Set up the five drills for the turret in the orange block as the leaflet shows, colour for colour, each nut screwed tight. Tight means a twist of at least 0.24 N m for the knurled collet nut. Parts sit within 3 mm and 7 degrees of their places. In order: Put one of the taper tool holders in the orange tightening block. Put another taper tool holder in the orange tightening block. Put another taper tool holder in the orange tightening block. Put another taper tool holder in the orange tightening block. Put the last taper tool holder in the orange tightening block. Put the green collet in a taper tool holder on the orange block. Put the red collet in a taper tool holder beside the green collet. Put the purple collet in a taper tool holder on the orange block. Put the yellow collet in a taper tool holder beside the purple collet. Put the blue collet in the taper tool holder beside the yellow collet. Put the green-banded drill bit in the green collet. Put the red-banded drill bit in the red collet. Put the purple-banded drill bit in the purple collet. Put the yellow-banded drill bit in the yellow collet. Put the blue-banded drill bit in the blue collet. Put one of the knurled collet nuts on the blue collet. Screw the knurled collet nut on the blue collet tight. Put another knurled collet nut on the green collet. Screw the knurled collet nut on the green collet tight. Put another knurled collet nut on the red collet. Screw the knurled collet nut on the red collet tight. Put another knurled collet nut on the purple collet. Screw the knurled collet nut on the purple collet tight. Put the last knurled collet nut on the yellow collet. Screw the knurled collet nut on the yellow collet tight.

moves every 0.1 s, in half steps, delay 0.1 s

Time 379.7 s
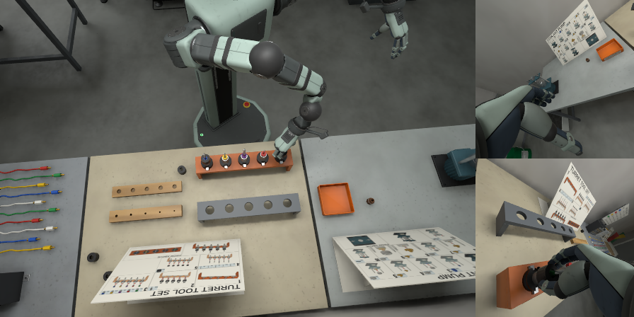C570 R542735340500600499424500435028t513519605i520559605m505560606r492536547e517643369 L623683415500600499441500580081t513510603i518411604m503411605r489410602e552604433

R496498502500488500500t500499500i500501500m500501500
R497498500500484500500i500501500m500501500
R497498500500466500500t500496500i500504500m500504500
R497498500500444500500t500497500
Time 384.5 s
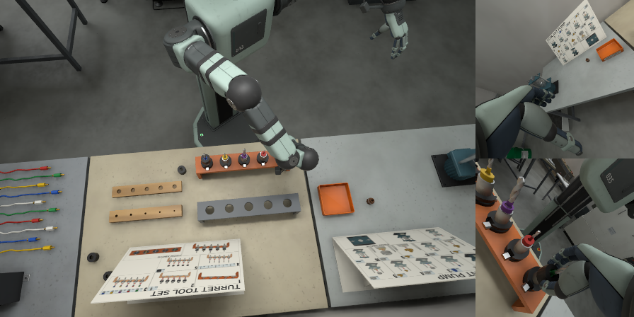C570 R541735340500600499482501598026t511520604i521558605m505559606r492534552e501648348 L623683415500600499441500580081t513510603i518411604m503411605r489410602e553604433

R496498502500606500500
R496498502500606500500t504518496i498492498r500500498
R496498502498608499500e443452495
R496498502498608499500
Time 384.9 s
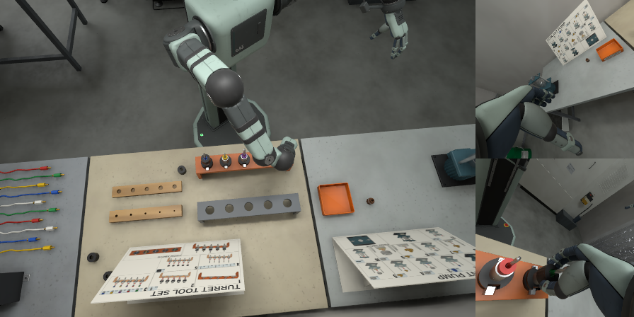C570 R541735340500600500556500583026t512520604i521558605m505559606r492534549e490637345 L623683415500600499441500580081t513510603i518411604m503411605r489410602e553604433

R496498502498608499500t504518495r500501499
R497500503497608500500
R497500503499606502500
R497498503499606502500
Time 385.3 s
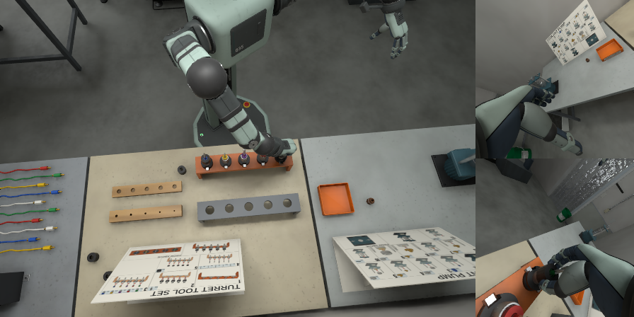C570 R541735340500600499598500520026t513520605i520559605m505559606r492535548e482628347 L622683415500600500441500580081t513510603i518411604m503411605r489410602e553604433

R497500503497604500500t502518495r499501499
R497500503497600500500e560482550
R497500503498596499500e553502533
R499498502498586499500e553514528
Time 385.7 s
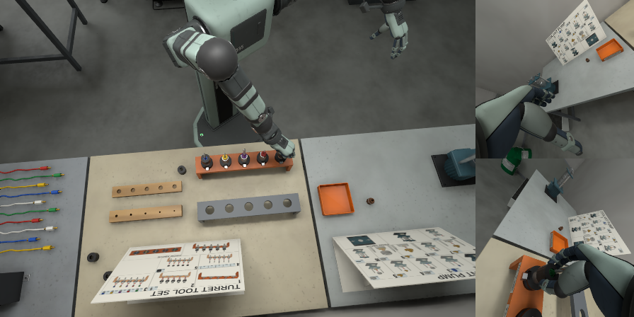C570 R541735340500600499586500449026t513520605i520559606m505559606r491536547e489623355 L623683415500600500441500580081t513510603i518411604m503411605r489410602e553604433

R497498500497574500500
R497498500499550502500
R499498502499524502500
hold
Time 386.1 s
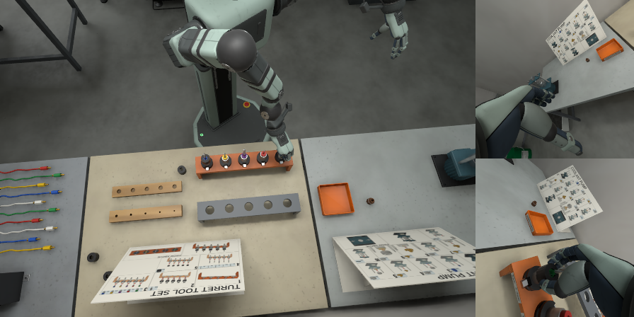C570 R542735340500600499550499413026t513520605i520559606m505559606r491536547e499625361 L623683415500600500441500580081t513510603i518411604m503411605r489410602e552604433

hold
hold
hold
hold
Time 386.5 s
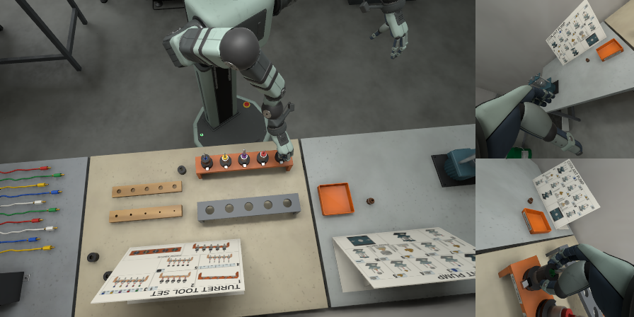C570 R542735340500600499547499412026t512520605i520559605m505559606r491536547e500625362 L623683415500600499441500580081t513510603i518411604m503411605r489410602e552604433

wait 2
R499500502500506500500t504521493i498488496m500488495
R500502503500512500500t506533486i497482494m499482492r500500501
R500502503500520500500t507539480i497479492m499479490
R499502502500526500500
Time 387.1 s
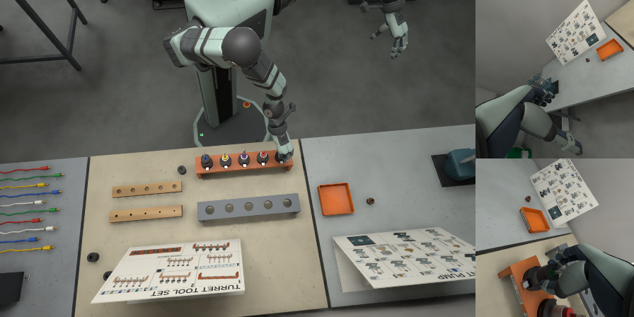C570 R542735340500600499542499409025t512521604i520558605m504559605r491536547e502625363 L623683415500600499441500580081t513510603i518411604m503411605r489410602e553604433

R499500502500530500500r500500499
R499500502500530500500
R500502500500530500500
R497500500500530500500
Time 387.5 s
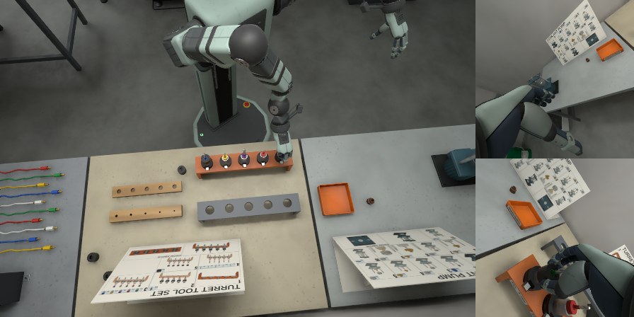C570 R542735340500600499523499403025t511521604i521558605m503559605r491536547e506627366 L623683415500600499441500580081t513510603i518411604m503411605r489410602e553604433

R497500500500530500500
R497502500500530500500e514516502
R497500500498530499500e511520491
R497500500498528499500e506524484
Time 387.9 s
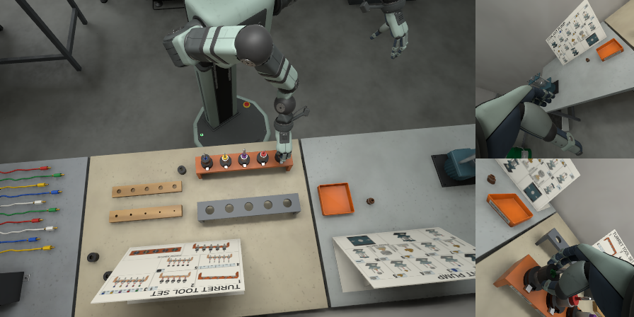C570 R542735340500600499503499400024t509521604i521557605m504559605r491536547e509629368 L623683415500600499441500580081t513510603i518411604m503411605r489410602e553604433

R497500500500522500500t512539481
R496500499500516500500
R494500500500512500500
R496500502500512500500t514539480m500478490
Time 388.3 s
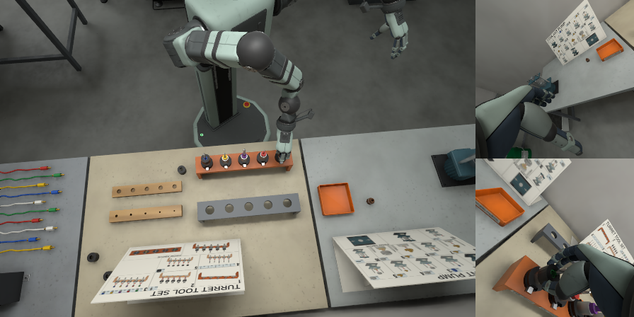C570 R542735340500600499489499401024t508521604i521557605m504559605r491536547e510632367 L623683415500600499441500580081t513510603i518411604m503411605r489410602e553604433

R497500500500512500500
R494500500500512500500
R494500500500512500500
R496500499500512500500t515539479i496480492
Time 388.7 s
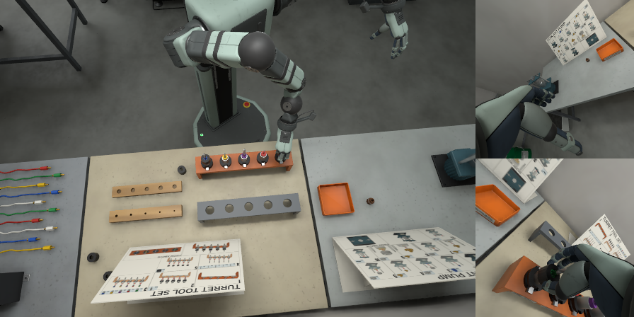C570 R542735340500600499482499402024t508521604i521557605m502559605r491536547e511633367 L623683415500600499441500580081t513510603i518411604m503411605r489410602e552604433

R497498500500500500500
hold
hold
hold
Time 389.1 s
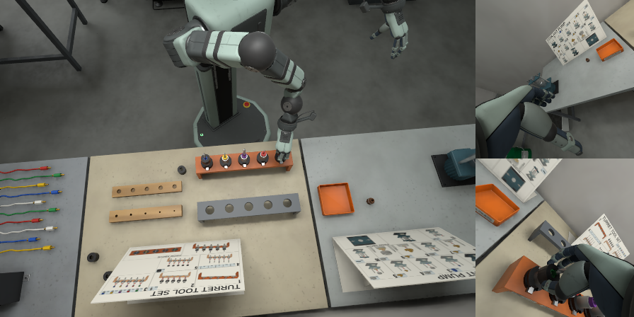C570 R542735340500600499482499402024t509521604i521557605m501559605r491536547e511633367 L623683415500600499441500580081t513510603i518411604m503411605r489410602e552604433

hold
Rt515539480i496479492
Rt508520494i497490497m502490496
Rt499500500i499500500m500499500
Rt500499500i500501500m499500500
Rm499501500
Rt502501500i500501500
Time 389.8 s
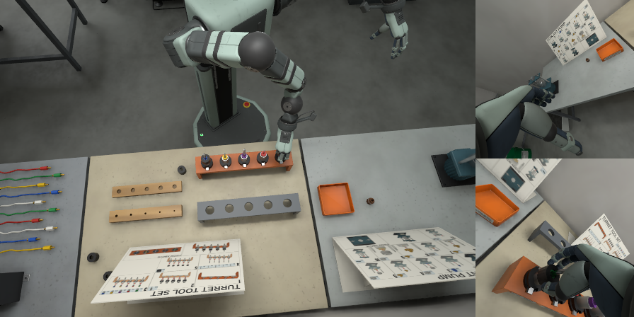C570 R542735340500600499482499402028t507519604i521558605m501560606r491536547e511633367 L623683415500600499441500580081t513510603i518411604m503411605r489410602e552604433

Rt502500500i500501500m500501500
Rt502496500i500505500m500505500r500500501
Rt503491500i499510500m502509500r500499504
Rt504490500i498511500m503509500r501498505
Rt503494500i498506500m503505499r501498506
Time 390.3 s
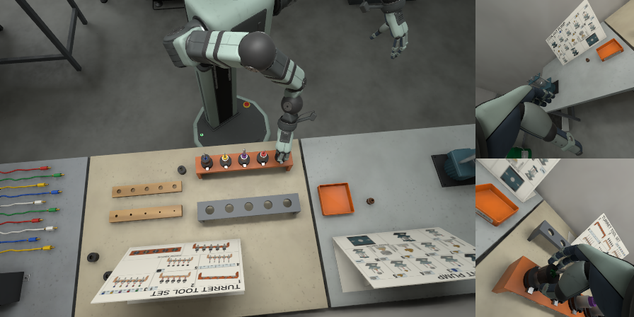C570 R542735340500600499481499402038t510515604i522564605m501565606r491535548e511633367 L623683415500600499441500580081t513510603i518411604m503411605r489410602e553604433

Rt501499500i499501500m502501499r500499505
Ri500498500m501499500
Rt500501500m501499500
hold
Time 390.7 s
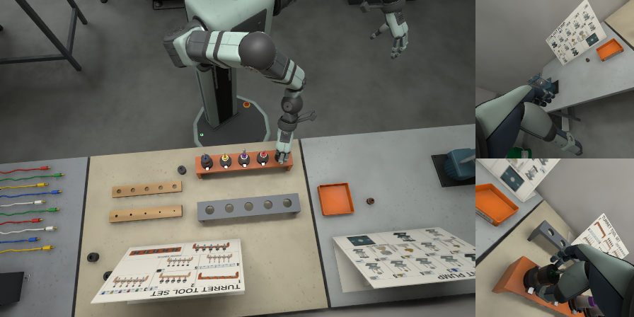C570 R542735340500600499481499402047t512510604i520569605m505570605r491534555e511633367 L623683415500600499441500580081t513510603i518411604m503411605r489410602e553604433

hold
R497476500500474500500t500498500i500502500m500502500
R497450500500446500500t500495500i500505500m500505500
R494432500500428497500m500504500
R492432501501422498500
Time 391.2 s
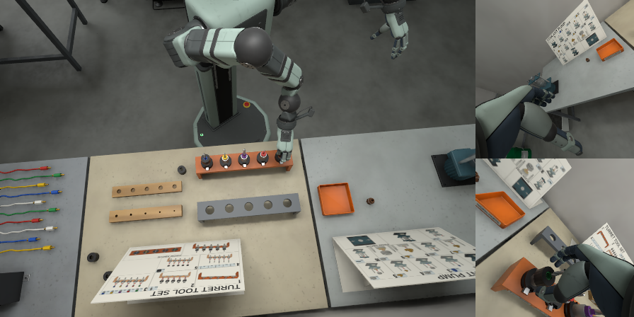C570 R543730340500600499500499400050t512508604i520570605m505571605r491534555e506628367 L623683415500600499441500580081t513510603i518411604m503411605r489410602e553604433

R483434493500418500500
R466442481500420500500
R436462460500444500500
R407478442500470500500
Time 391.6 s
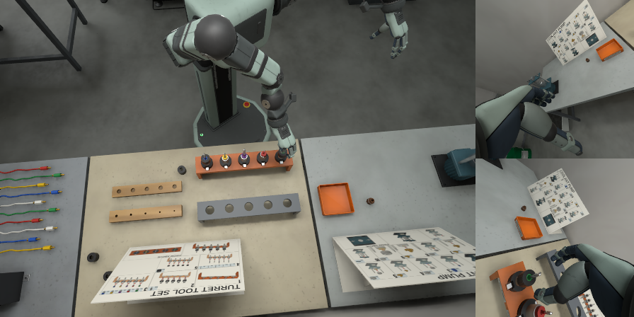C570 R539717338501600499553498415055t512505604i520573605m505573605r491534555e483615360 L623683415500600499441500580081t513510603i518411604m503411605r489410602e553604433

R387492435e351518454
R378500438
R371504450
R373504466
